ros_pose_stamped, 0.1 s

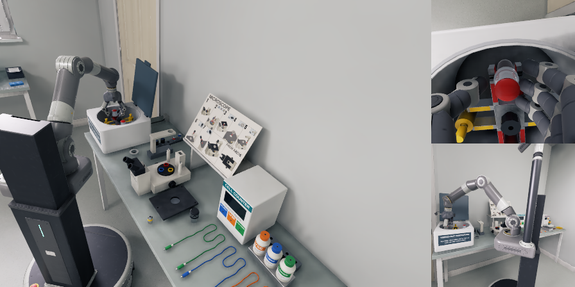R 694 47 937, 6 4 -100, 58 -81 0, 45, tips 0 -35 176, 30 33 178, 0 33 178, -30 32 178. Base. Camera -810 -751 1844, 83 4 -56, 13 -98 12
pose: {position: {x: 0.6944, y: 0.0471, z: 0.9365}, orientation: {x: -0.952, y: -0.305, z: -0.036, w: 0.009}}
gripper: {position: 0.0446}
thumb: {thumb_x: 0.0000, thumb_y: -0.0347, thumb_z: 0.1758}
index: {index_x: 0.0303, index_y: 0.0333, index_z: 0.1780}
middle: {middle_x: 0.0000, middle_y: 0.0331, middle_z: 0.1784}
ring: {ring_x: -0.0303, ring_y: 0.0319, ring_z: 0.1777}
base: {forward: 0.0000, left: 0.0000, turn_left: 0.000}

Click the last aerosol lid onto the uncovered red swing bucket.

pose: {position: {x: 0.6945, y: 0.0472, z: 0.9414}, orientation: {x: -0.952, y: -0.305, z: -0.036, w: 0.009}}
gripper: {position: 0.0441}
thumb: {thumb_x: 0.0000, thumb_y: -0.0348, thumb_z: 0.1759}
index: {index_x: 0.0303, index_y: 0.0330, index_z: 0.1781}
middle: {middle_x: 0.0000, middle_y: 0.0326, middle_z: 0.1782}
ring: {ring_x: -0.0303, ring_y: 0.0321, ring_z: 0.1777}
